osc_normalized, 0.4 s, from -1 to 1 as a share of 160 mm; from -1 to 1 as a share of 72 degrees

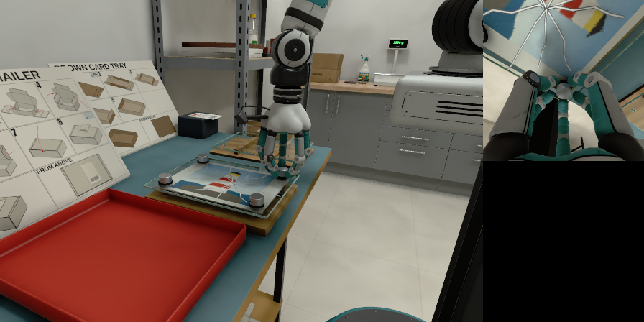R 362 217 65, -1 0 -100, -19 -98 0, 34, tips 0 -25 147, 24 -8 147, 15 20 147, -15 20 147, -24 -8 147. Base. Camera 116 820 315, 48 -81 -34, -86 -51 3

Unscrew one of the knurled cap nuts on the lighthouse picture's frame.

[0.006, 0.005, 0.002, -0.005, -0.003, -0.258, 0.71, 0.000, 0.028, -0.001, -0.028, 0.010, 0.000, -0.018, -0.031, 0.000, 0.019, -0.024, 0.000, 0.028, 0.010, 0.005, 0.000, 0.000, 0.000]
